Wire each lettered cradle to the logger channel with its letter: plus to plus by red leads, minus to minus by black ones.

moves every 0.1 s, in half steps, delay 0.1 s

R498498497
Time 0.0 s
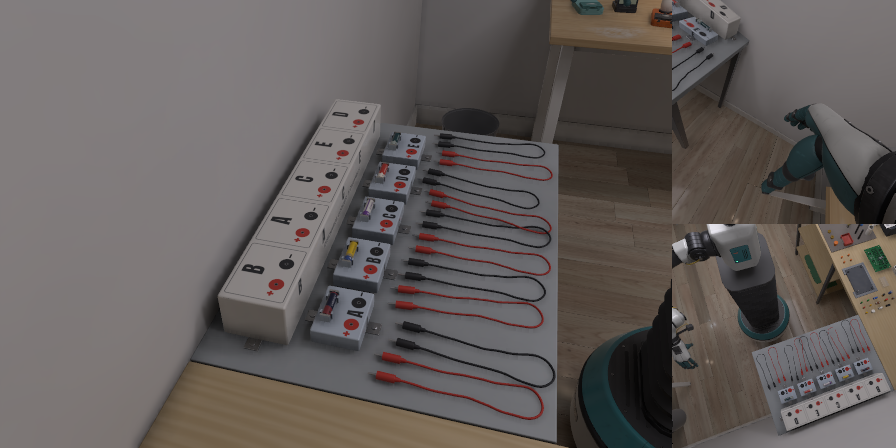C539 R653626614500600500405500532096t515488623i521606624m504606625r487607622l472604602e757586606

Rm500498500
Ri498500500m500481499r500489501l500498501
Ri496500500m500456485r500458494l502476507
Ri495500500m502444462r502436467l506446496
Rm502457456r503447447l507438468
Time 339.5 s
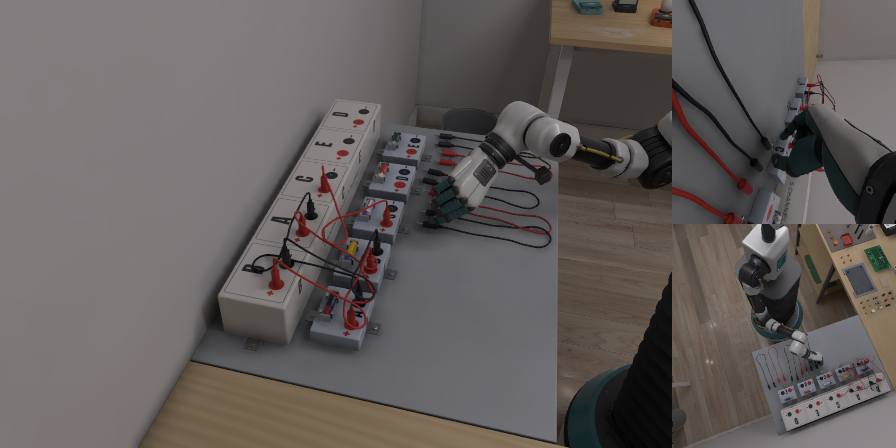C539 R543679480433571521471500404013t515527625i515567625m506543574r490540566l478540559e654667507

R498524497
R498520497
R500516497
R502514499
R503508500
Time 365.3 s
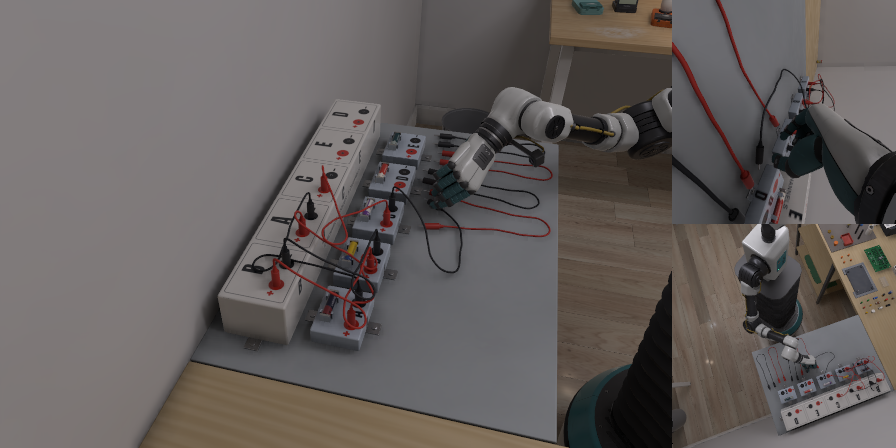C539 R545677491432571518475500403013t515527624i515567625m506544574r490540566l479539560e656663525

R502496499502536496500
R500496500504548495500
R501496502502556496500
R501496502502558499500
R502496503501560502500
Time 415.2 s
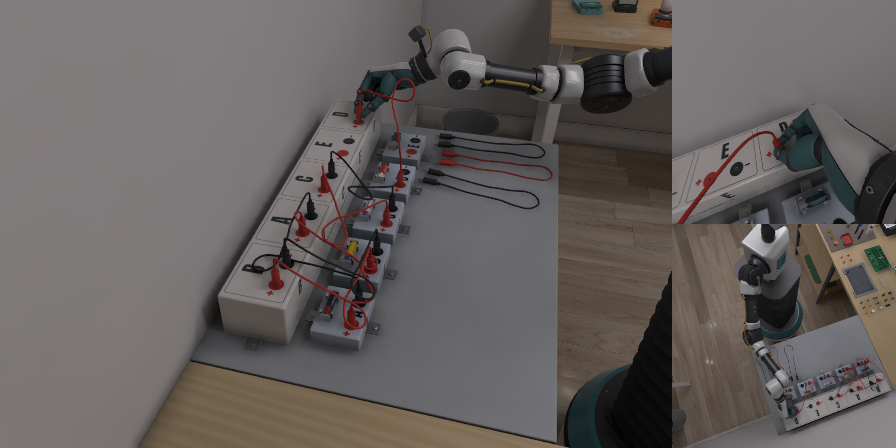C539 R511660547442568455439501579000t516537624i516557626m507545562r490543556l478542551e633641534

R498504504500464500500
R498504504499462498500
R497504502500460497500
R497504500502462499500
R499498498500476500500
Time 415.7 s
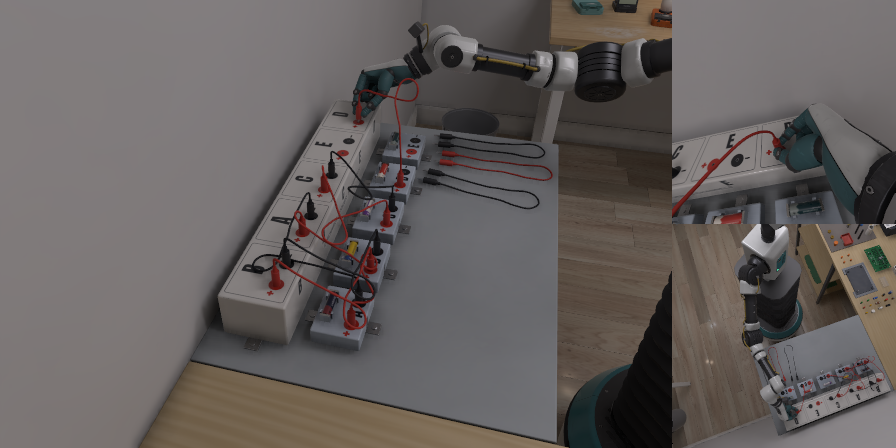C539 R510661548460568438417501555000t516537624i516557626m507545562r490543556l478542551e627631536

R503498498500490500500
R505498496
hold
hold
hold
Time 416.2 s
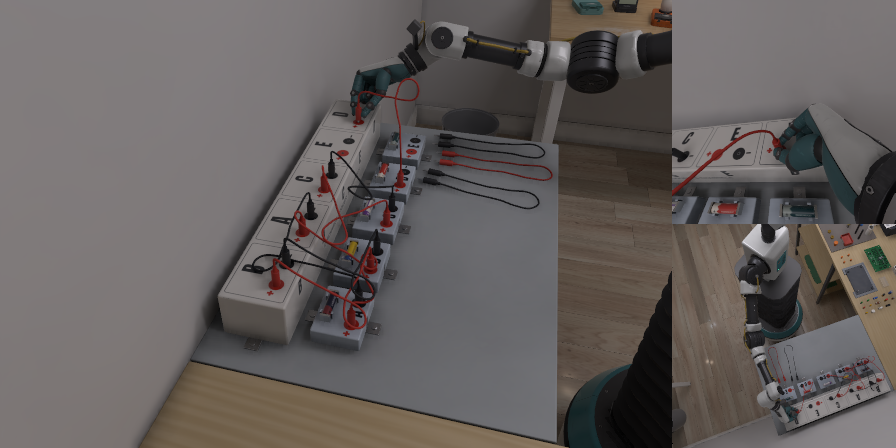C539 R510661548462568437414501552000t516537624i516557626m507545562r490543556l478542551e625629536

hold
Rt501515494i503485494
Rt500501500i500499500
Rt500498500i500502500
Rt500496500i499504500
R503498498t500492500i499508499m500500502r500499502l500499501
Rt499492500i498508499m500499505r500498503l500498503
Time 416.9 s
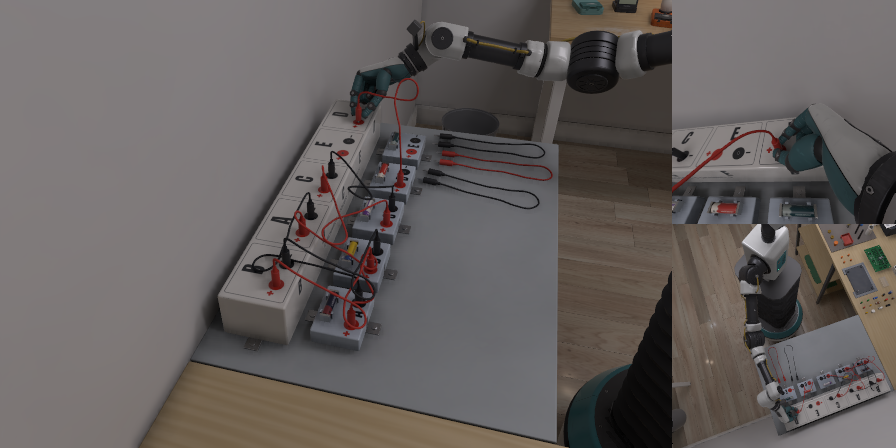C539 R510661548463568437414501552006t516532624i516561626m507545563r490543557l478542551e625629536

Rt499495500i499505500m500499508r500497505l501498506
Rt499499500i499501500m500500505r500499506l500499504
R506494498i500499500m500500503r500499505l500500502
Rm499500502r500500504l500500502
R504492499
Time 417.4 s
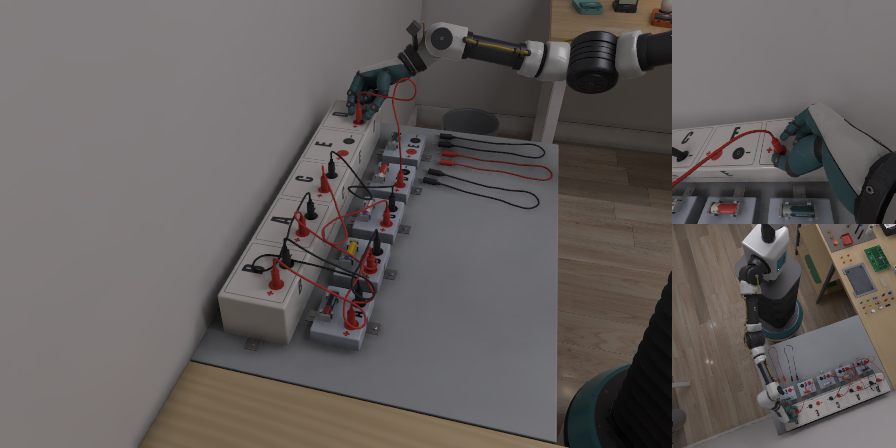C539 R510661548463568437414501552012t515528624i515566625m507544569r490540564l478540556e625630536

R503488498m500500502r500500502
R504480495m500500502l500500501
R503468493m500500502
R503464493m500500502l501500501
Rm500500502l501499501
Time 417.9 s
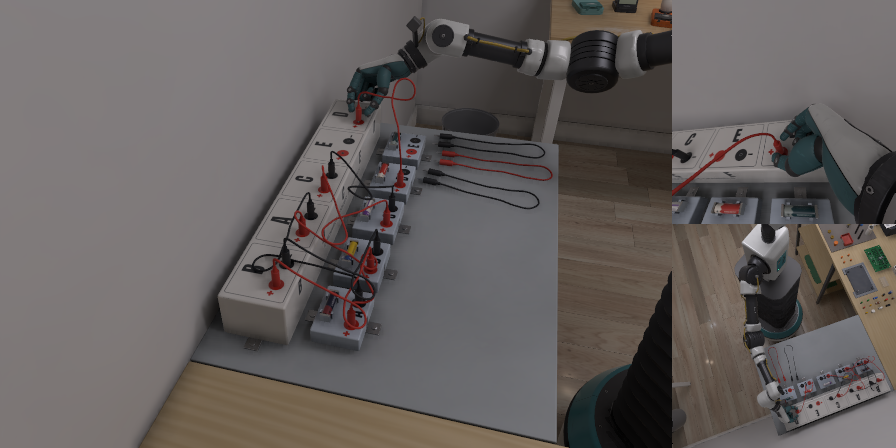C539 R510657548462568437414501552012t515528624i515566625m506543572r490540566l478540558e626629537

R504490495
hold
hold
R503496498t500505500i501495500
hold
Ri500495500
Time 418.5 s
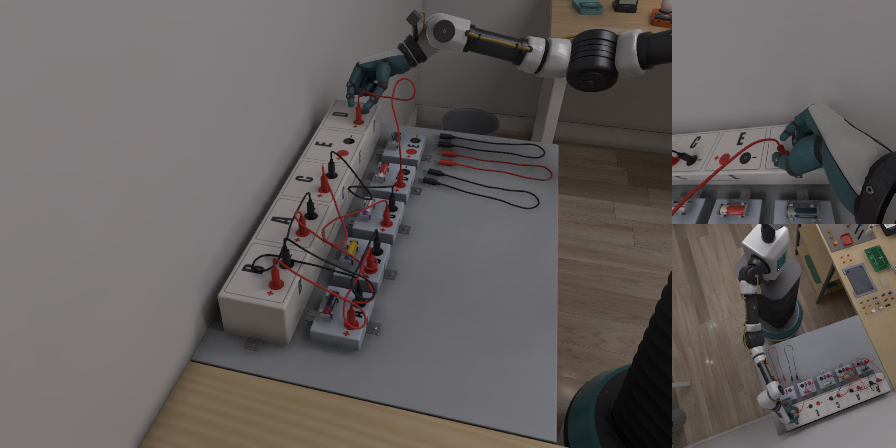C539 R509656547463568437414501552007t515531624i516563625m506543574r490540566l479539559e625629537

Rt500505500i500495500
Ri500495500
Rt500504500i501495500
Rt500505500i501495500
R503496498i501495500
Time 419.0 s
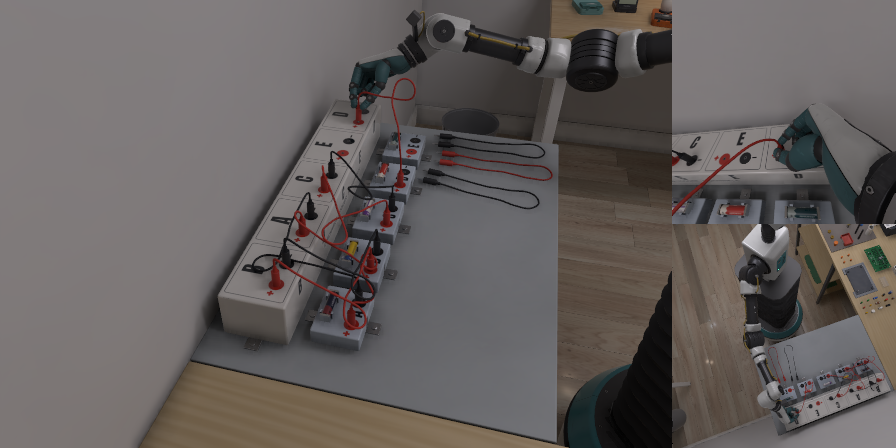C539 R509656547462568437414501552000t516537625i516556626m506543574r490540566l479539559e625629537

R503500498t500504498i501495498
R503506498500502500500t501511495i502488495m500500498r500500497l500501498
R506512498500508500500t501521492i503480491m500500497
R509518499500514500500t502524491i504477490m500500497r500500497l501500497
R510522497500522500500t502526489i504475488m500500497r500500497l501500498
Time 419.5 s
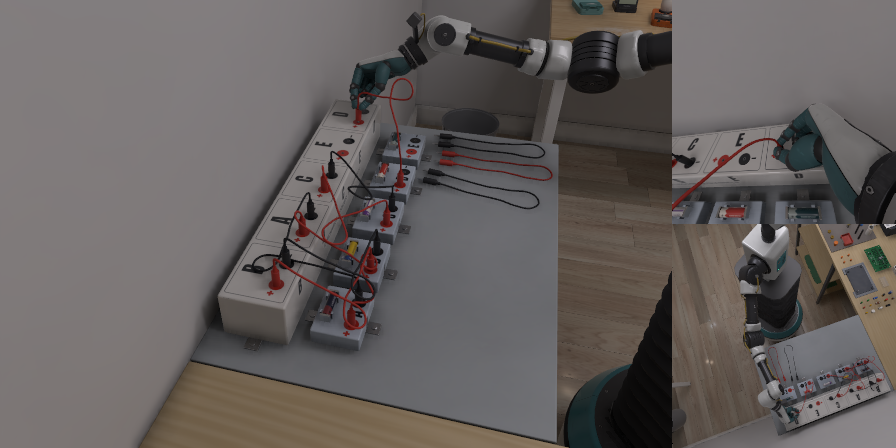C539 R510656548457567439418500558000t517538624i517554626m506543571r490540563l479540557e627631537

R508524497500522497500t501528487i503472486m500500497r500500497l501500498
R503526498499498496500t502531485i506469484m500500497r500500497l500500498
R499526498499474496500m500500497r500500497l500500498
R499524498500474497500m500500497l500500498
Rm500500497r500501497l500501498
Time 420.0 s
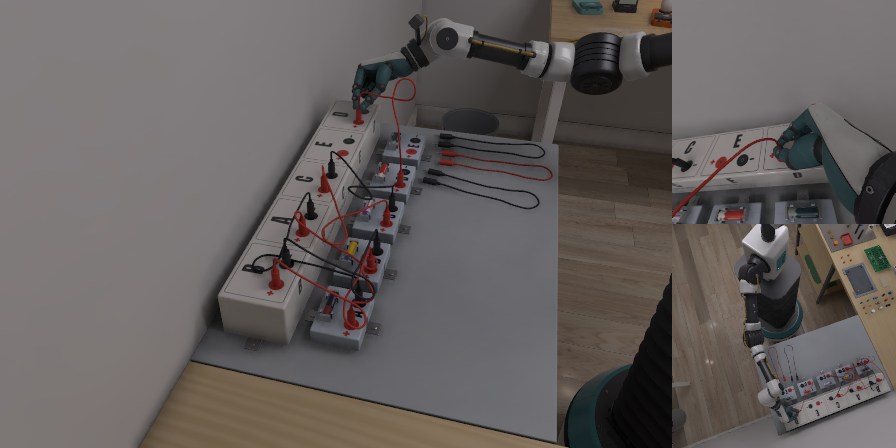C539 R509657548460566437415499553000t518538624i517553626m506543567r491540559l479540554e625629536

R505524494
Rm500501497l500501498
Rr499501499
hold
hold
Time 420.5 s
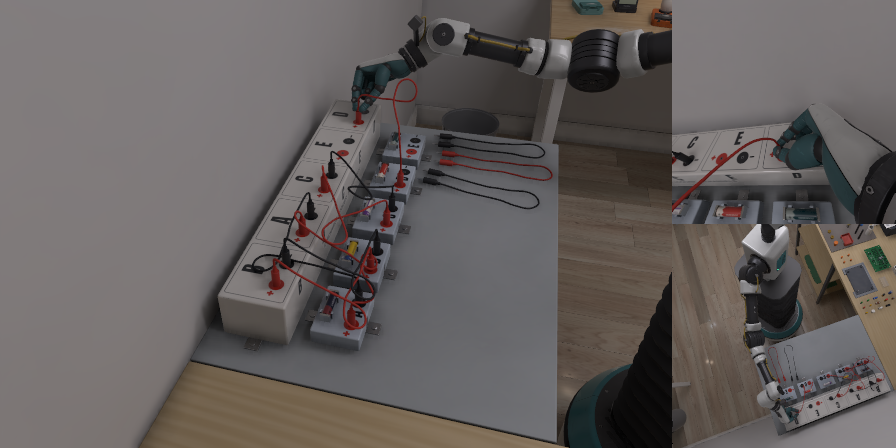C539 R509658548461566436415499552000t517538624i517553626m506544563r490541557l479541551e625629536

R505506496t501530486i505472485r500501500l500501500
R504494499t500517492i503485492m500500502r500500502l500500501
R507492507t498498498i499504498m500499508r500499506l501498506
R513488515t498489500i498513500m500498509l501498507
R524480530t497488500i495515500m500499508
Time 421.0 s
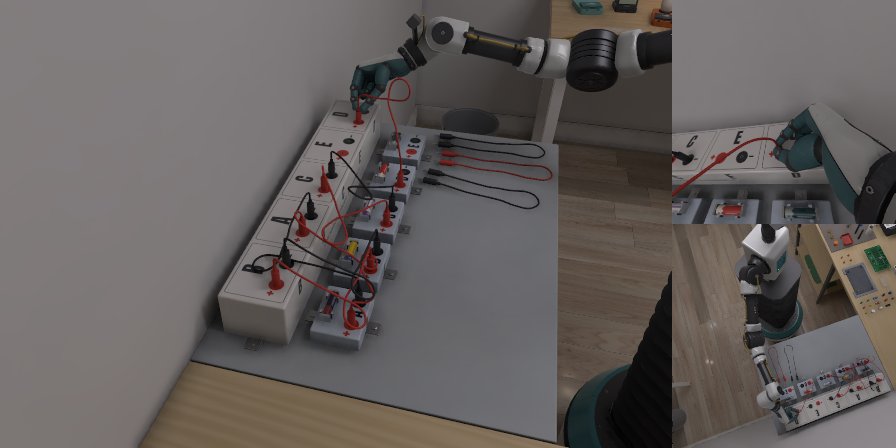C539 R510657549462567436414501552000t516536623i517556624m507543570r490540562l479539556e626629538

R531472539t499489501i497512501m500500505r500500502l500500504
R532458544t500496500i499504500m500501502r500500502l500500502
R530448542r500500502
R520462525i500499500r500500502
R510482507
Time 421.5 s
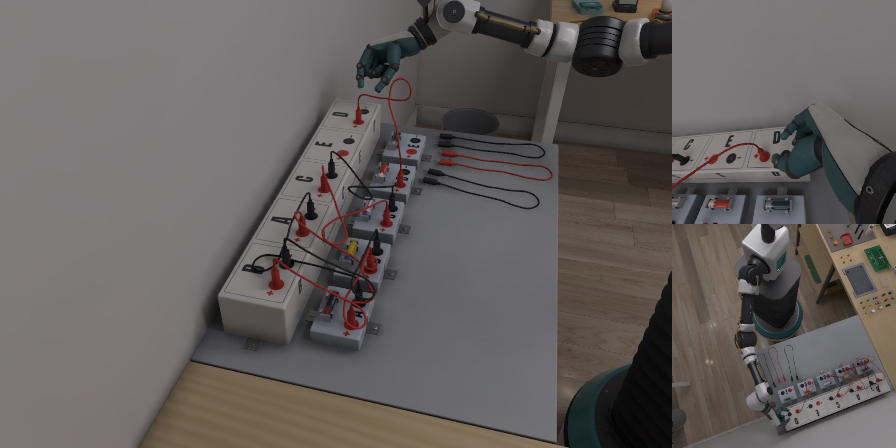C539 R516649560462567437415501552014t515526624i515567625m507543574r490540565l479539560e631625547

hold
R503496498
hold
hold
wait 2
R505496496 B499499500
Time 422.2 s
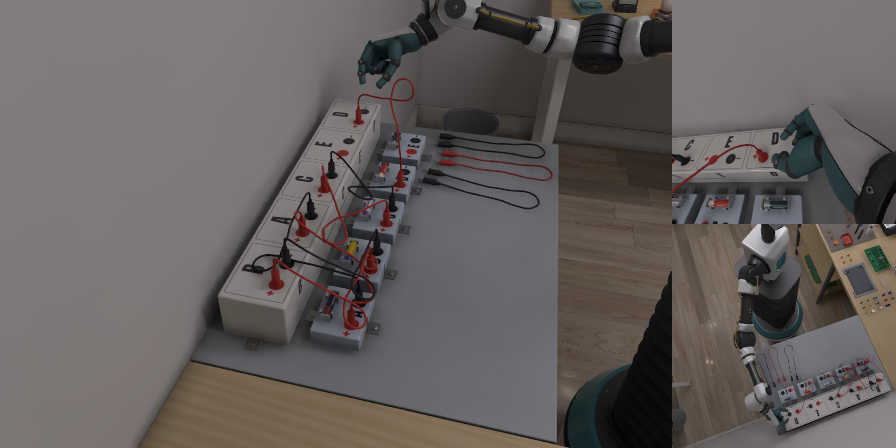C539 R516649560462567436414501552014t515526624i515567625m507543574r490540566l479539560e631625547

B499498501
R505496496 B499498502
R505496496 B498497502
R505496494500502500500 B497496502
R506496495 B497496502
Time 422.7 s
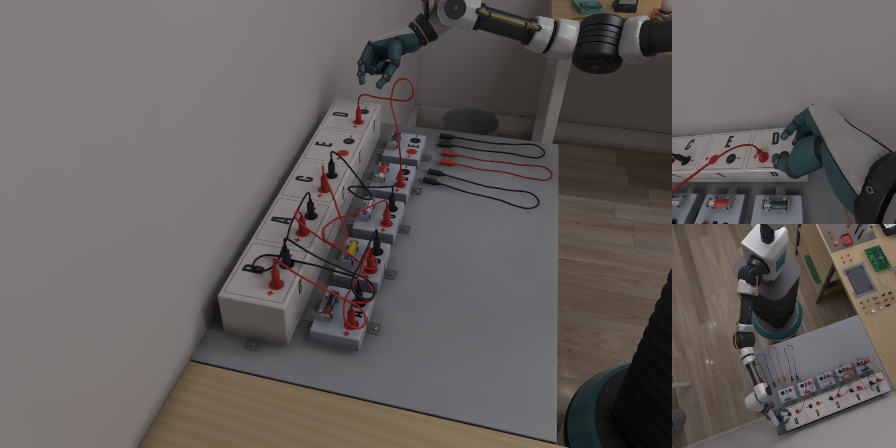C539 R516649560462567437415501552014t515526624i515567625m507543574r490540566l479539560e632625548

R506496495 B497495503
R506494491 B496494504
R506496491500502500500 B495493504
R507496493 B495493504
R507494493500502500500 B495493504
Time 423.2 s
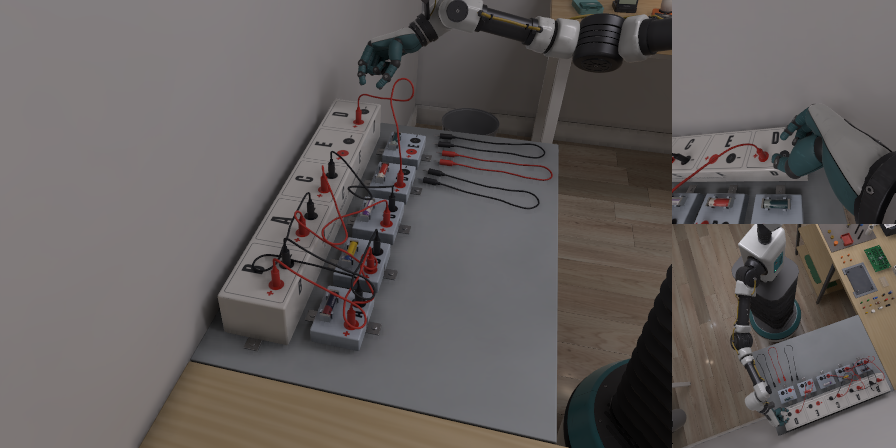C539 R516649560462567436414501552014t515526624i515567625m507543574r490540566l479539560e633626552

R506494491 B494492505
R505496489500502500500 B494491505
R506496491500504500500 B494490506
R506496491 B493490506
R506496488 B492489506
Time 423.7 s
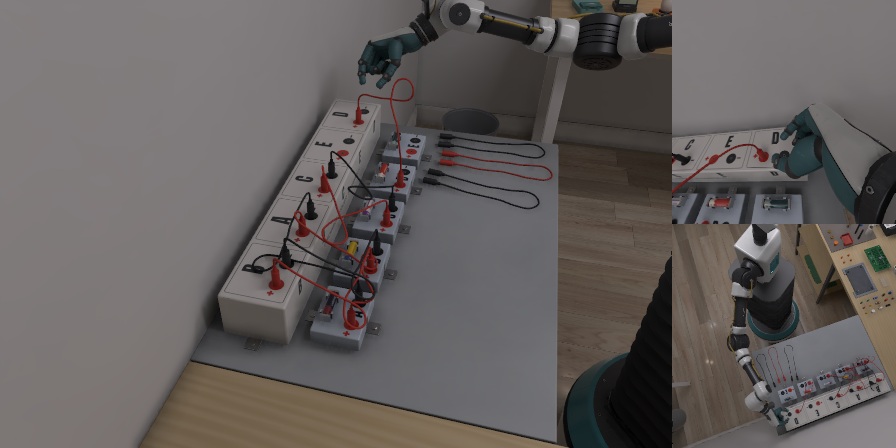C539 R516649559463568436414501552014t515526624i515567625m507543574r490540566l479539560e634628557

R509494489501502502500 B492489506
R507494490501504502500 B493488507
R506496488500504500500 B492488507
R505498486 B492488507
R508498487500502500500 B491488507
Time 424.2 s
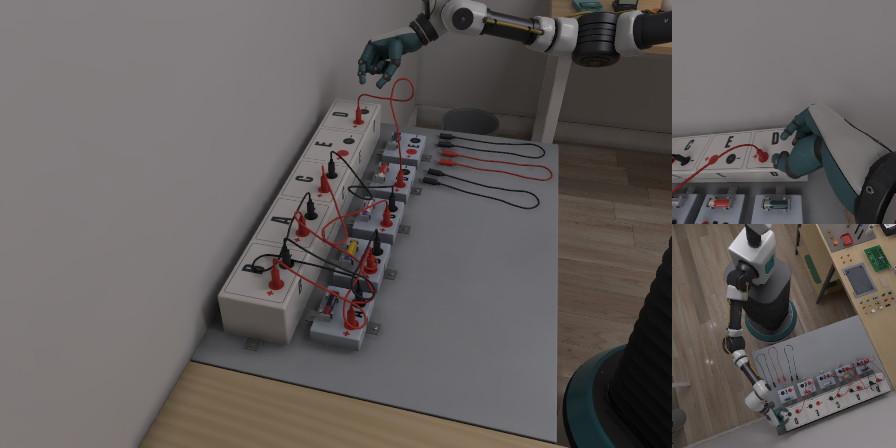C539 R516649559463568436414501552014t515526624i515567625m507543574r490540566l479539560e636629564

R508494487500504500500 B491487508
R508494487500504500500 B491486508
R506496488 B491486508
R505496486500502500500 B491486508
R507496485500504500500 B491486508
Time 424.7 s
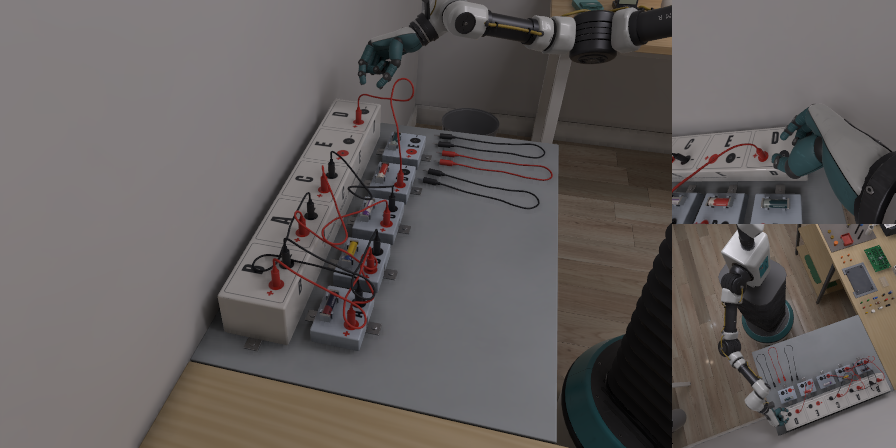C539 R516648559463568436414501551014t515526624i515567625m507543574r490540566l479539560e636631571

R508496487500504500500 B490486508
R507496485500504500500 B490486509
R508494487 B490486509
R507496485500504500500 B490485508
R507498485 B490485508
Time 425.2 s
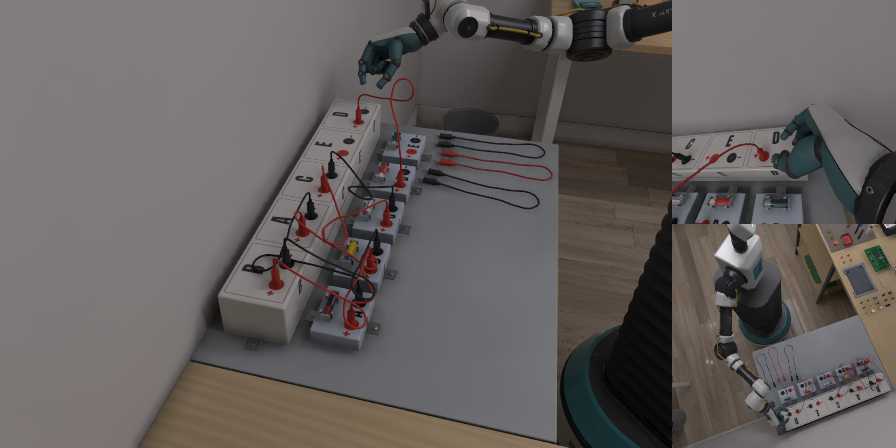C539 R517648559463568437414501552014t515526624i515567625m507543574r490540566l479539560e636632577

R508498487500504500500 B491486509
R506496488 B491486508
R507494485501504502500 B490486508
R507494485 B490486508
R508496487498504501500 B491486508
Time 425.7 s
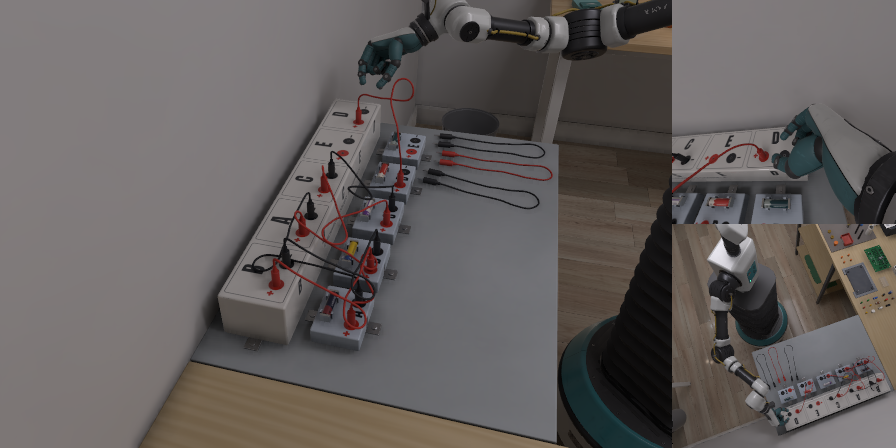C539 R517648559462568437414501552014t515526624i515567625m507543574r490540566l479539560e636634584

R506496488 B491486508
R505498486500502500500 B491487508
R506496488500502500500 B491487508
R506494488500504500500 B492488507
R506494488 B492488507
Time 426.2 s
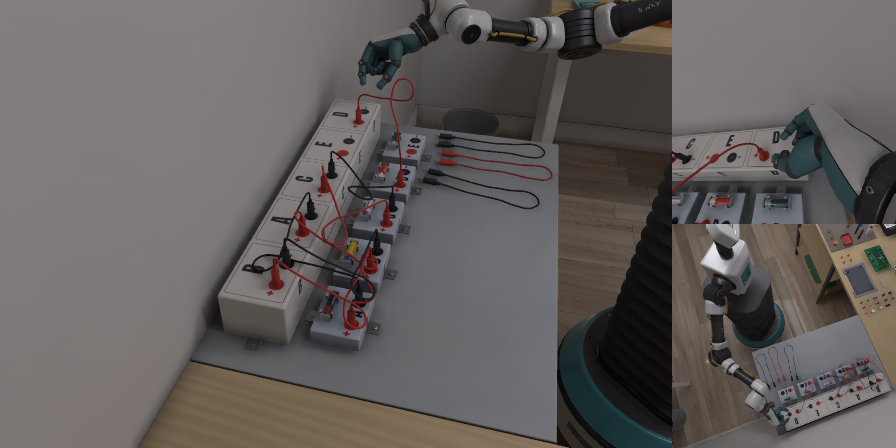C539 R517649559462567436414501552014t515526624i515567625m507543574r490540566l479539560e635636589

R506496488500504500500 B492488507
R506496488 B492488507
R506498491500502500500 B493489506
R506496491501502502500 B493490506
R505496489 B493490506
